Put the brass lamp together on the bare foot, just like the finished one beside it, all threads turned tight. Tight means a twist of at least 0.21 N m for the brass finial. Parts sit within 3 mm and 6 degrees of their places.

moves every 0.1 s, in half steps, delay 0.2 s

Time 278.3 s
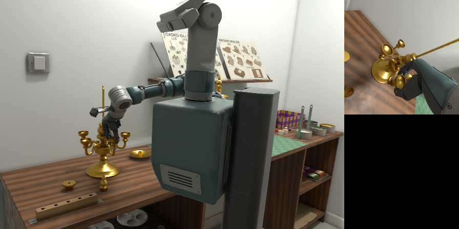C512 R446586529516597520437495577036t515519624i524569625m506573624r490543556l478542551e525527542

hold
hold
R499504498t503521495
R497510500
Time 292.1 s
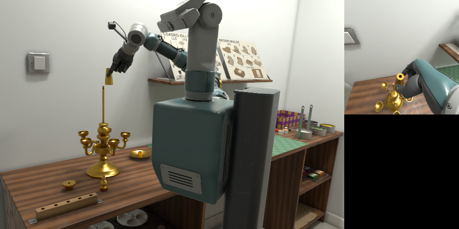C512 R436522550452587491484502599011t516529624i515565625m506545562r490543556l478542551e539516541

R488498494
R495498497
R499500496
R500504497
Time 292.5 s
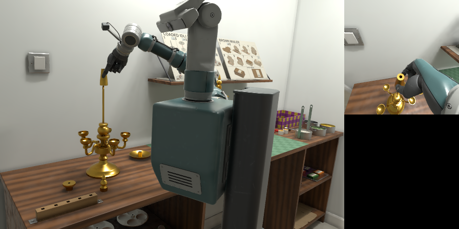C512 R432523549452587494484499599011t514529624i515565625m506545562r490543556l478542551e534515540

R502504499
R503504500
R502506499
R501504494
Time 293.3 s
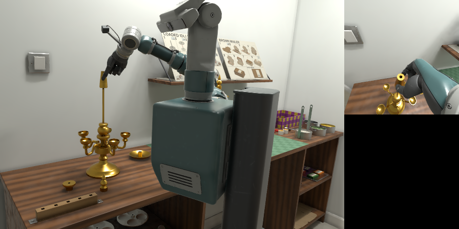C512 R432525549451587493484499599011t514529624i515565625m506545562r490543556l478542551e535516541

R500502497502494499500
R502506499503486500500
R503508500501482502500
R501504502500478500500
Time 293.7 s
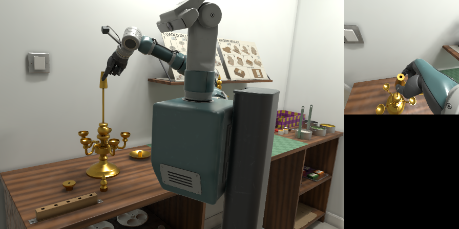C512 R432526549452588493481498598011t514529624i515565625m506545562r490543556l478542551e535517541

R499500498500476500500
R499498496500476500500t504522492
R502500496500476500500
R505498496501476502500
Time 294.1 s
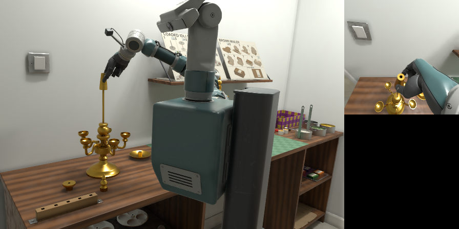C512 R431527549454587485466498594011t514529624i515565625m506545562r490543556l478542551e538520542

R504496499501476502500e517508502
R504496502501476502500
R502498499500484500500
R500504497
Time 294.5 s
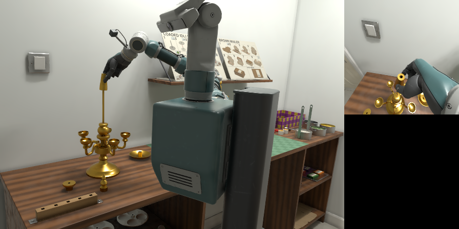C512 R432528549457587477450498586011t515529624i515565625m506545562r490543556l478542551e541522542

R499522496500498500500
R500544497
R502566499
R502580496
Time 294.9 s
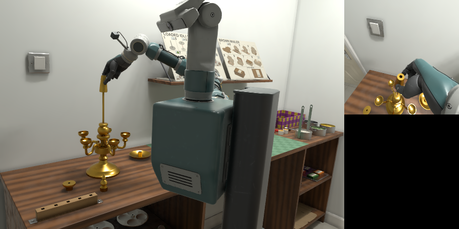C512 R432531549458587475445498584011t515529624i515565625m506545562r490543556l478542551e542523543

R502586496e521530504
R502586496e520526502
R502586496e517526502
R502584499e514524502
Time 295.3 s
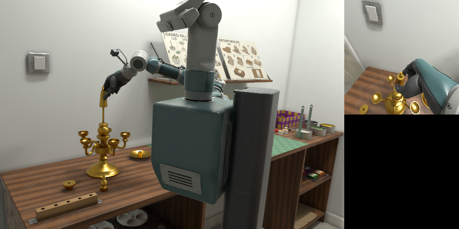C512 R432549549458587475445498583011t516529624i515565625m506545562r490543556l478542551e546529544

R502560499
R502532496
hold
hold
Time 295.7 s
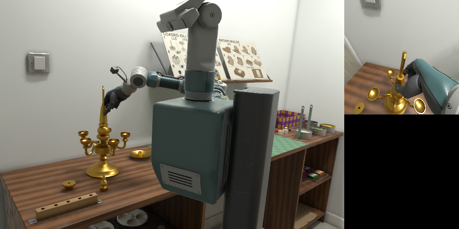C512 R432564549458587475445498583011t516529624i515565625m506545562r490543556l478542551e548534544

hold
Rt501517495i503482494
Rt500506499i501494499
R507492502t500499500i500501500
R516486508
R536474520
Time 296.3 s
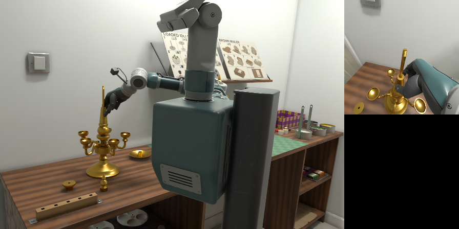C512 R432564549458587475445498583013t515528624i515566625m506545562r490543556l478542551e549534544

R553462525t500499500i500502500
R558458500500502500500t500492500i500508500m500499505r500498504l501498502
R553462464500504500500t500487500i500513500m500499506r500499504l501497503
R538478422499506498500t500483500i500517500m500500506r500498507l500499504
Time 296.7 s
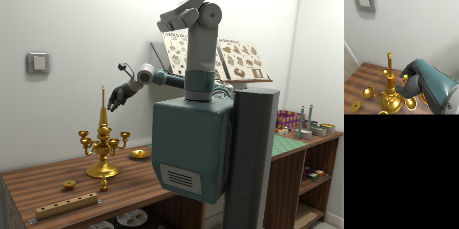C512 R440558554458587475445498584014t516527624i515567625m506545563r490543556l478542551e554535543

R523494396499506498500i500511500m500500506l500499503
R508514387499506498500m500499505r500500504
R498530387500506500500m500499504r500500502l500500502e478492504
R487546393499506498500r500500502l501500502e463488508
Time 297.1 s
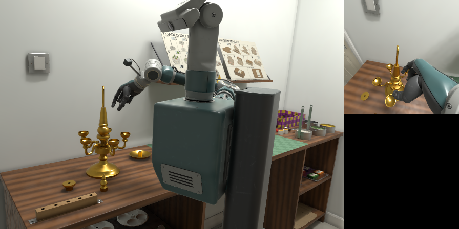C512 R447555537457587476449498586039t515510624i515584625m506544571r490540563l478539556e560535542

R481556398497504500500r500500502
R472568410497504500500l501500502
R467578422500504500500
R461588437500504500500
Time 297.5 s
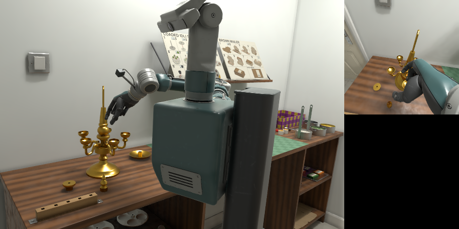C512 R444565516456587477453499588041t516509624i515585625m506543574r490540566l479539558e551533543

R458594449497504500500l500500501e415524498
R454598467497504500500e422530495
R451600483500504500500e431542493
R449602497500504500500e441546493
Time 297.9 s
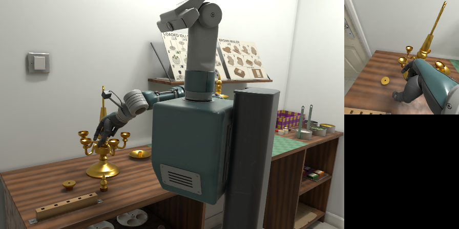C512 R435584504456587478455500589041t516509624i515585625m506543574r490541566l479539559e533536545

R448600508500504500500
R447592514
R450586517e462544487
R461564515501502502500e471528489
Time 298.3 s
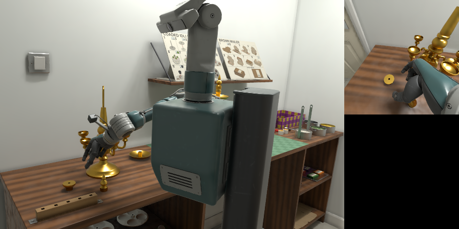C512 R424606504455587479458500591041t516509624i515585625m506543574r490541566l479539560e520545543

R473540511
R485518507
R494508502
hold
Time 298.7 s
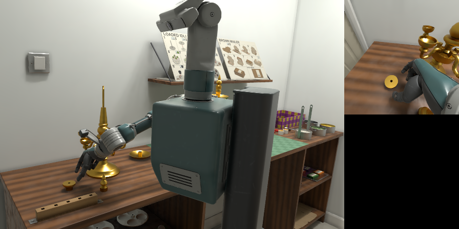C512 R416618507455587480458499591041t516509624i515585625m506543574r490541566l479539560e513552541

hold
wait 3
R499498498
hold
hold
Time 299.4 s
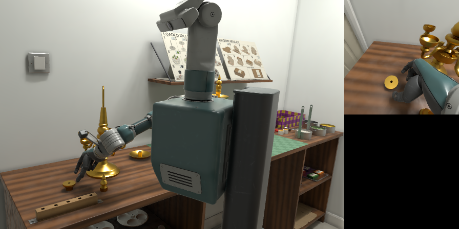C512 R416619508455587480458499591041t516509624i515585625m506543574r490541566l479539560e512553540

hold
R483506491
R466516483497500500500t499503500i500496500
R467528480t499504500
R479534486t500510500i501490500m500500498r500500498l500500498
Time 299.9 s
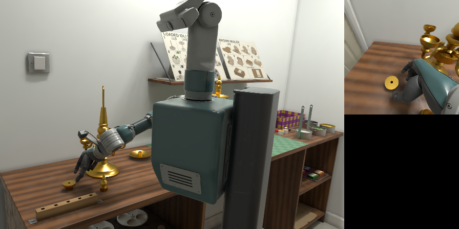C512 R414619507454587480458499591041t516509624i515585625m506543574r490541566l479539560e511553540

R491526492t500501500i500498500m500500501r500499500l501500500
R498514497t500499500i500502500m500500501l500500501
Rr500500501l500500501
hold
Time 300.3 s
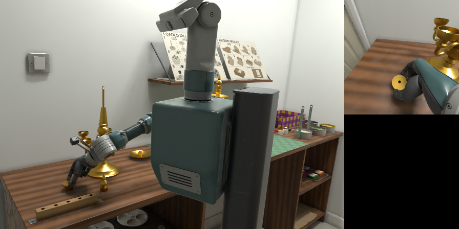C512 R409625505455587479458501591031t515515624i515577625m506543573r490540565l479539559e506557537

hold
Rt500506500i500495500
hold
Ri500495500
Rt500499500i500496500
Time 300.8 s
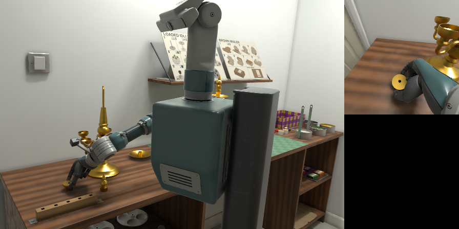C512 R409626505455587479458501591033t515514624i515580625m506543574r490540566l479539560e506558537

Rt500505500i500495500m500500499r500500499
Rt501513498i501488498m500500497r500500497l501500497
Rt502520497i502483497
Rm500500497r500500497
R502494499t501520496i502482496m500500497r500500497l501500497e498492501
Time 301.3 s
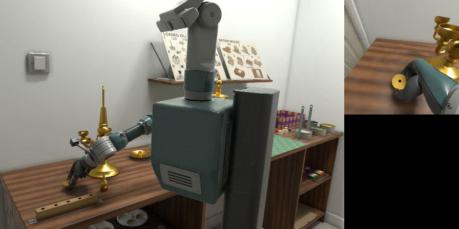C512 R409626505455587479458501591027t515517624i515575625m506544572r490540564l479539558e506558537

R502482499m500500497r500500497e500486503
R500468497m500500497r500500497l500500498e500480503
R500456497t503519496i502481496m500500497r500500497l500500498
R500456497
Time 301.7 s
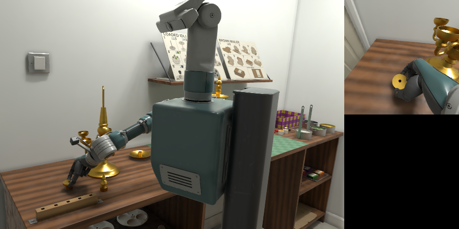C512 R409624505455587479458501591026t514518624i515575625m506544569r490540561l479539555e505556537

R500466497m500500497r500501498l500501498
R500478497
R500486497
Rm500501498r499501499l500501499
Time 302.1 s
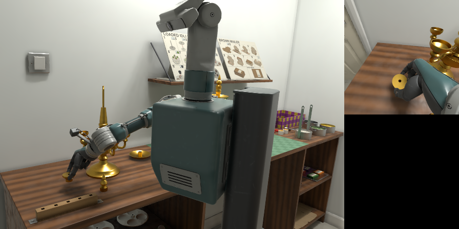C512 R409616505455587479458501591026t515518624i515575625m506544565r491540558l479540552e506552538

hold
hold
R513478495t502519496r500501499l500501499
R528454491
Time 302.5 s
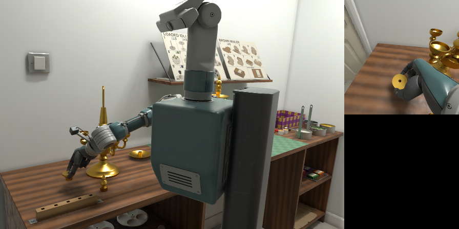C512 R409615505455587479458501591027t515518624i515575625m506545563r490541557l478541551e506552538

R545426490e535462516
R558414496e548450519
R562406507500500500500
R560406519
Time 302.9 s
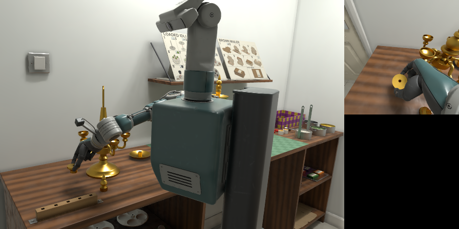C512 R415605504454586479459500591027t515518624i515575625m506545563r490542556l478542551e511548540

R555406528
R553406535e583464511
R549406543e583464506
R545408548e584474503
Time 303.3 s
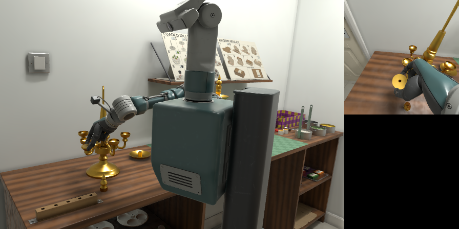C512 R428585509454586479459501591027t515518624i515575625m506545563r490542556l478542551e525539544

R542410554500500500500e577480498
R538412559
R534412562
R531414565
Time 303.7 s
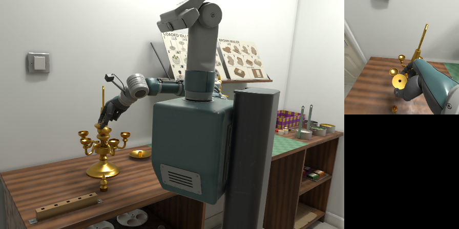C512 R437566520454586478459501591027t515518624i515575625m506545563r490542556l478542551e542532544

R525414567
R522414570
R516416572
R508416572
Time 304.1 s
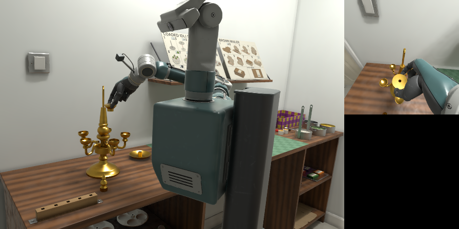C512 R443549534455586478459501591027t515518624i515575625m506545563r490542556l478542551e552531543

R496418566e486476498
R484424558e476472499
R476446534e469476499
R474468513e472484499
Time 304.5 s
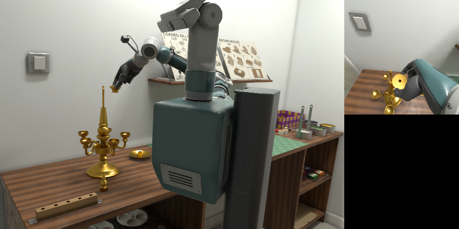C512 R444532550455586478459502591027t515518624i515575625m506545563r490542556l478542551e552527543

R482484496e484492500
R492494493
R498498494
R499498496500500503500
